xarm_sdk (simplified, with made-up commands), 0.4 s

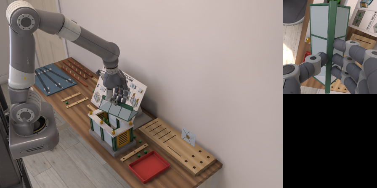R 476 73 1140, 7 4 -100, 81 58 8, 6, tips 0 -16 175, 30 14 178, 0 14 178, -30 14 178. Camera 189 -1141 2026, 27 78 -57, 94 -34 -2
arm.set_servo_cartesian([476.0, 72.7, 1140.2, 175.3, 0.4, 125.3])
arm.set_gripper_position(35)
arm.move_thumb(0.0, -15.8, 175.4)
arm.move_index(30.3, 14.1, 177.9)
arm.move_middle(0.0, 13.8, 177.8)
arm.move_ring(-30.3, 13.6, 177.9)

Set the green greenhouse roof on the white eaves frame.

arm.set_servo_cartesian([446.4, 140.9, 1125.0, 175.7, 0.0, 110.8])
arm.set_gripper_position(0)
arm.move_thumb(0.0, 2.2, 167.0)
arm.move_index(30.3, 4.5, 174.4)
arm.move_middle(0.0, 4.3, 174.6)
arm.move_ring(-30.3, 4.2, 174.6)
